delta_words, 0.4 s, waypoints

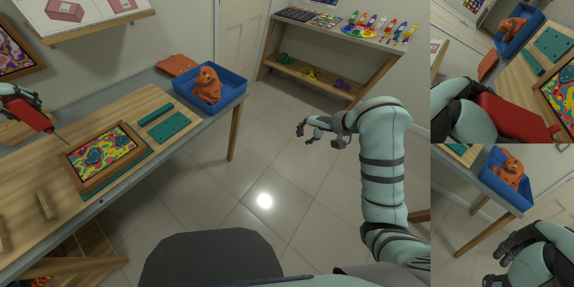R 302 418 321, 0 100 0, -41 0 91, 21, tips 13 23 105, 18 57 105, 4 56 105. L -527 319 333, -9 99 11, -53 5 -84, 39, tips 12 -11 105, 18 -61 106, 4 -65 105. Base. Camera 573, 1 82 58, 100 -1 0

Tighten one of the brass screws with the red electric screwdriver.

R right 0 tipaway 0 open 1i500501500m500500500 L right 58 down 3 away 75 ccw 4 close 15t501481497i499514497m500506498 B500500500
